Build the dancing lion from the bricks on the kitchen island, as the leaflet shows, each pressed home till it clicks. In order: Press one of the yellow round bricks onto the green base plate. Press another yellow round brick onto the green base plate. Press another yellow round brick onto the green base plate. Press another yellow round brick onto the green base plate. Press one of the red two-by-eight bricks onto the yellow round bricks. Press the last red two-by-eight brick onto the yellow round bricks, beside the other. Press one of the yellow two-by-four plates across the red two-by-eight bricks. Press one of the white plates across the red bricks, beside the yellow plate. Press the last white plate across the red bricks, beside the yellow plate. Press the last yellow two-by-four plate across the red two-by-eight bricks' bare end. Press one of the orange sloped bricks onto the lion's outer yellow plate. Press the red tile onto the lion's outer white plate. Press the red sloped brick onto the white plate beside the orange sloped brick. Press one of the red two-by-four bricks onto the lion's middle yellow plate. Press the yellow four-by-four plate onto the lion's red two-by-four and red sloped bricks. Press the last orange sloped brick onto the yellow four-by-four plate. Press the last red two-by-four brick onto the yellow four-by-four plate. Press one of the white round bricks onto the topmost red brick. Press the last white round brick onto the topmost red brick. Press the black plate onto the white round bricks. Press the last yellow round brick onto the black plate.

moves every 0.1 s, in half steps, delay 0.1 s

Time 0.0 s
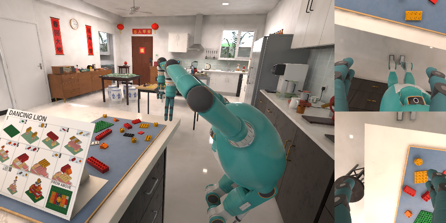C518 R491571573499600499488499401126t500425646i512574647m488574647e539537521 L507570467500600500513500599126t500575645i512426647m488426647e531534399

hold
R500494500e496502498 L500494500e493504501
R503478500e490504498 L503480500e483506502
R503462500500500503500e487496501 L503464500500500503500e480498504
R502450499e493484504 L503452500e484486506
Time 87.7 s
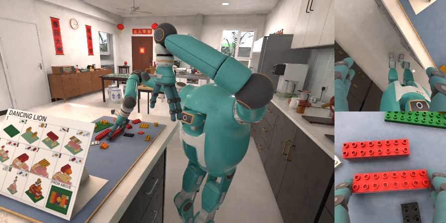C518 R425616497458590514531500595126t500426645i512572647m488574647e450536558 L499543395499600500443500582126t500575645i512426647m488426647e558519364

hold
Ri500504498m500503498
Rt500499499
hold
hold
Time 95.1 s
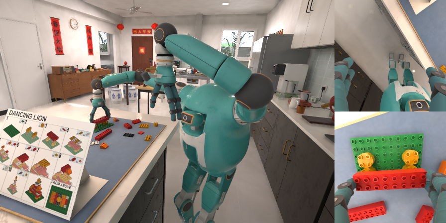C518 R390605529500600500550500586121t500430646i512568647m488569647e454536566 L499543395499600500443500582126t500575645i512426647m488426647e558519364

hold
R500502500
R497506500
R497508500497500500500
R497508500
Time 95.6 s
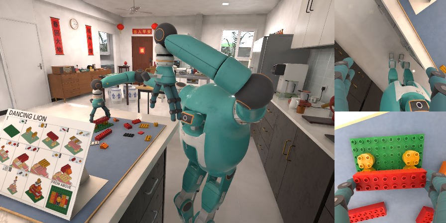C518 R390606529500600500550500586121t500430646i512568647m488569647e454536566 L499543395499600500443500582126t500575645i512426647m488426647e558519364

hold
hold
R502500499
hold
hold
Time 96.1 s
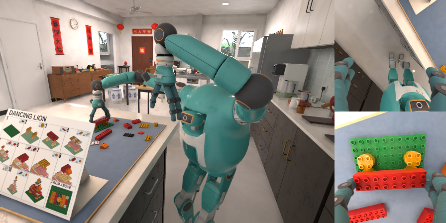C518 R390607529500600499550501586121t500430646i512568647m488569647e454537566 L499543395499600500443500582126t500575645i512426647m488426647e558519364

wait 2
R498500501
R498504501
R500508500
R500512500
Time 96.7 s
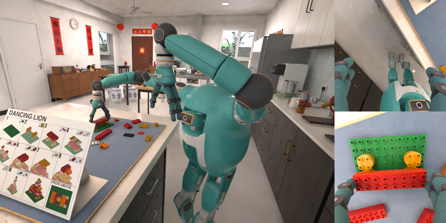C518 R389608529500600499550501586121t500430646i512568647m488569647e454537566 L499543395499600500443500582126t500575645i512426647m488426647e558519364

R500516500
R500522500
R498530501
R498534501
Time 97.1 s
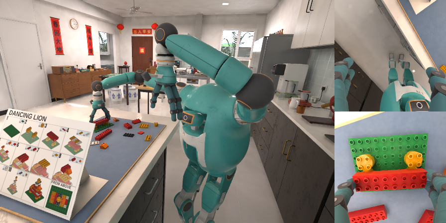C518 R390609529499600499550501586122t500430646i512569646m488569647e453537566 L499543395499600500443500582126t500575645i512426647m488426647e558519364

R498534501
R500532503
R500526503
R500518503
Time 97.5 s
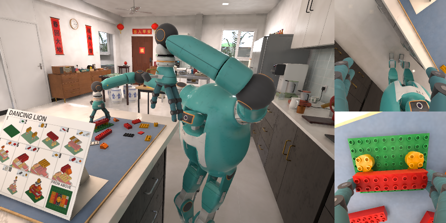C518 R389609529499600499550501586122t500431646i512569646m488570646e453538565 L500543395499600500443500582126t500575645i512426647m488426647e558519364

R500508503
R500506503
R500506503
hold
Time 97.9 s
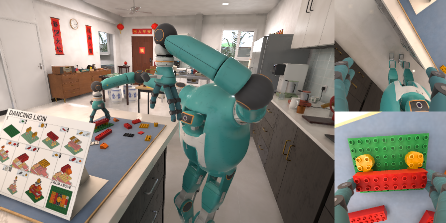C518 R389609529500600499550501586122t500431646i512569646m488569647e453538566 L499543395499600500443500582126t500575645i512426647m488426647e558519364

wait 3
R501504502t500518504i500485504m500486504
Rt500501500i500500501m500500501
R498502501t500499500i500502500m500502500
Rt500498500i500502500m500502500
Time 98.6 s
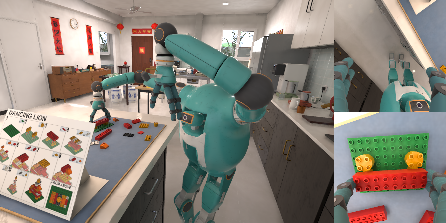C518 R389609529500600499550501586125t500429646i512571646m488571647e453537566 L499543395499600500443500582126t500575645i512426647m488426647e558519364

R500498500t500497501i500503500m500503500
R500494500t500493498i500507498m500507497
R502482499t500493497
R503470495500498500500t500496498i500503499m500503499
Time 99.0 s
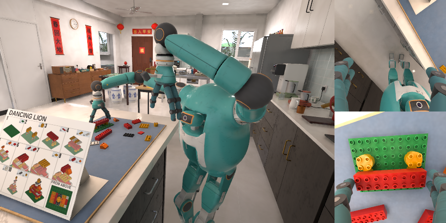C518 R389608529500600499550501586126t500424645i512576645m488576645e453537566 L499543395499600500443500582126t500575645i512426647m488426647e558519364

R510468481500496500500m500501500
R518474466500494500500
R529488445502490499500
R538502428502486499500
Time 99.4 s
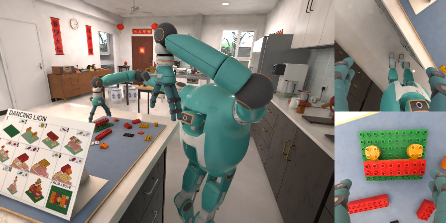C518 R392602524500600499547501588126t500421644i512578645m488578645e454535566 L499543395499600500443500582126t500575645i512426647m488426647e558519364

R544512414500484500500e488494474
R546516410500484500500
R544518417500486500500
R536518432500488500500
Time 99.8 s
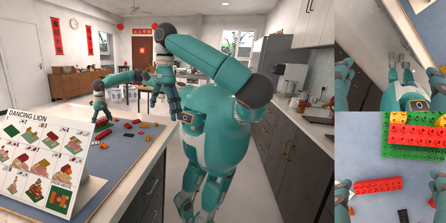C518 R402604505500600500536500593126t500421644i512578645m488578645e452534561 L499543395499600500443500582126t500575645i512426647m488426647e558519364

R526512451500490500500
R517508467500494500500
R508504485
hold
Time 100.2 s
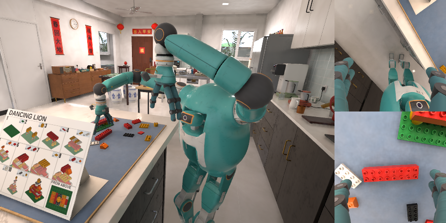C518 R407606495500600500531500595126t500421644i512578645m488578645e449535556 L499543395499600500443500582126t500575645i512426647m488426647e558519364

hold
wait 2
R498506501
R498514501
R500524503
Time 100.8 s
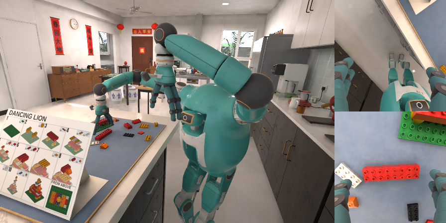C518 R407607495500600500531500595126t500421644i512578645m488578645e449535555 L499543395499600500443500582126t500575645i512426647m488426647e558519364

R500530503
R498532501
R500528500t500507502i500495502m500494502
R500518500t500508502i500494502m500493502
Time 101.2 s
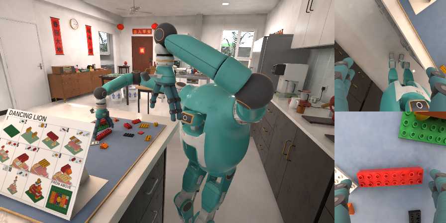C518 R407613496500600500531500595126t500421644i512578645m488578645e448538555 L499543395499600500443500582126t500575645i512426647m488426647e558519364

R500510500
Rt500502501i500495501m500494501
Rt500504500i500494500m500497500
Rt500499500m500500501
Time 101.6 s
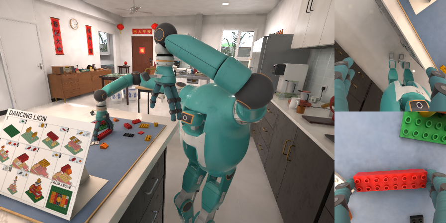C518 R407615496500600500531500595126t500428646i512572647m488572646e448539555 L499543395499600500443500582126t500575645i512426647m488426647e558519364

Rt500505501i500497501m500496501
Rt500519505i500487504m500485504
Rt500533505i500477505m500474504
Rt500537505i500472505m500472504
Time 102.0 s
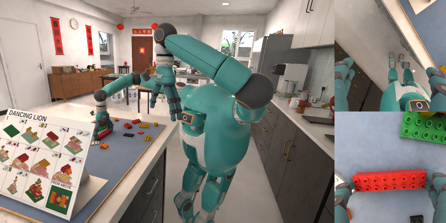C518 R407615496500600500531500595124t500429646i512569647m488569647e448539555 L499543395499600500443500582126t500575645i512426647m488426647e558519364

Rt500537504i500471504m500471504
hold
R500496500i500472504
R501488502
R497478505
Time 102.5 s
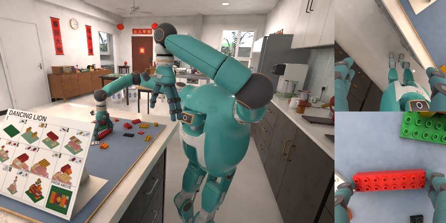C518 R407615496500600500531500595122t500430646i512568647m488568647e448539555 L499543395499600500443500582126t500575645i512426647m488426647e558519364

R491470514500502500500
R481462527500504500500
R474456541502508499500
R463456556500510500500e511484519
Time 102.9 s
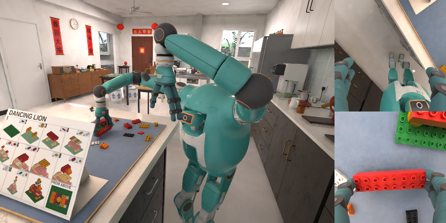C518 R405609499500600500532500595121t500430646i512568647m488568647e449537557 L499543395499600500443500582126t500575645i512426647m488426647e558519364

R455460568500512500500e513484521
R451466574500512500500
R449472579500512500500
R451482577500514500500
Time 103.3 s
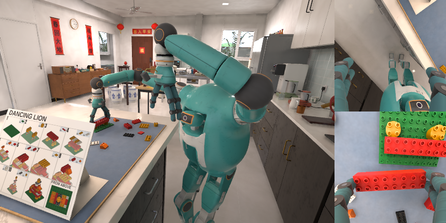C518 R396600513500600500540500592121t500430646i512568647m488568647e452534561 L499543395499600500443500582126t500575645i512426647m488426647e558519364

R452494573500514500500
R460506561502510499500
R470512547503506500500
R481512530501504502500
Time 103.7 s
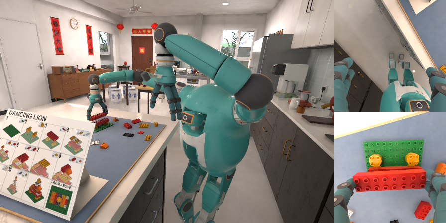C518 R386598529500600499548500588121t500430646i512568647m488568647e452535562 L499543395499600500443500582126t500575645i512426647m488426647e558519364

R489510515
R495506507
hold
hold
